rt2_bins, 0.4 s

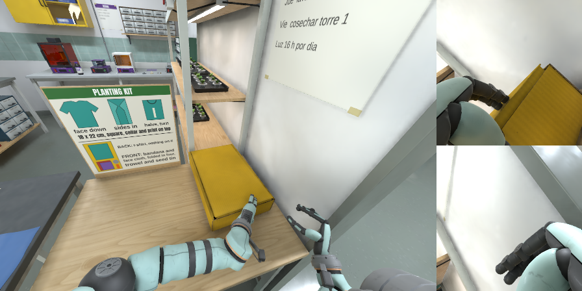R 237 -399 984, 99 14 5, 11 -93 36, 31, tips 6 3 104, 16 49 107, 2 45 104. L 356 -329 854, 39 -47 -79, -51 60 -61, 81, tips 12 10 103, 18 -88 104, 3 -90 105. Base. Head -27 30. Camera 128 -42 1403, 71 -39 -58, -45 -89 5

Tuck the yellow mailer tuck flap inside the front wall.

0 128 128 128 128 128 128 155 128 128 128 128 128 128 128 128 128 127 129 123 129 128 128 21 128 128 128 128 130 128 128 128 128 128 128 128 128 128
